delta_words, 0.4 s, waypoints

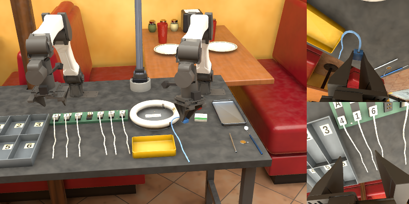R -387 603 1204, 2 100 4, 100 -2 1, 75. L 94 641 1135, 6 98 -20, 87 4 48, 19. Camera 730, -1 45 89, 100 3 0

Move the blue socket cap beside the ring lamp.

L left 17 up 57 away 31 cw 15 tipright 2 close 10
